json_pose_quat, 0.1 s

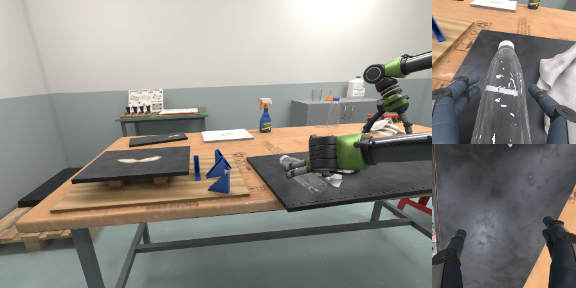R 659 -179 132, 0 0 -100, 100 0 0, 126, tips 0 -75 146, 12 74 147, -12 74 147. L 708 226 54, 77 -22 -60, -27 -96 0, 82, tips 0 50 146, 12 -48 147, -12 -49 147. Base. Camera 275 771 367, 85 -43 -31, -47 -88 -3
{"right": {"position": [0.659, -0.179, 0.132], "rotation": [0.001, -0.707, -0.707, 0.001], "gripper": 0.126, "thumb": [0.000, -0.075, 0.146], "index": [0.012, 0.074, 0.147], "middle": [-0.012, 0.074, 0.147]}, "left": {"position": [0.708, 0.226, 0.054], "rotation": [0.062, 0.886, -0.123, 0.444], "gripper": 0.082, "thumb": [0.000, 0.050, 0.146], "index": [0.012, -0.048, 0.147], "middle": [-0.012, -0.049, 0.147]}, "base": [0.000, 0.000, 0.000]}

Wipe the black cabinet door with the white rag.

{"left": {"position": [0.703, 0.225, 0.095], "rotation": [0.061, 0.888, -0.119, 0.440], "index": [0.012, -0.049, 0.147]}}
